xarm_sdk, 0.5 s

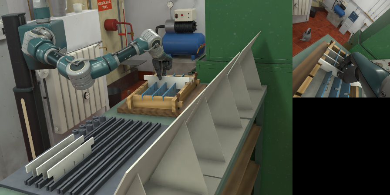R 613 -120 107, 2 3 -100, 32 95 4, 0, tips 15 39 124, 24 53 125, 6 54 125, -10 43 56, -22 42 51. Base. Camera 719 -1637 551, -11 94 -34, 99 9 -7
arm.set_servo_cartesian([613.4, -120.5, 106.7, 178.0, 0.7, 161.5])
arm.set_gripper_position(0)
arm.move_thumb(15.4, 39.0, 124.1)
arm.move_index(24.3, 52.9, 125.1)
arm.move_middle(6.5, 53.6, 124.8)
arm.move_ring(-10.1, 43.3, 55.7)
arm.move_little(-22.0, 42.2, 51.0)
base.move(0.0, 0.0, 0.0)

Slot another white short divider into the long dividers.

arm.set_servo_cartesian([613.3, -120.7, 93.9, 178.0, 0.7, 161.6])
arm.set_gripper_position(4)
arm.move_thumb(17.4, 52.0, 119.3)
arm.move_index(21.9, 46.6, 122.9)
arm.move_middle(5.4, 47.2, 121.8)
arm.move_ring(-10.3, 43.6, 55.5)
arm.move_little(-21.6, 42.2, 50.9)
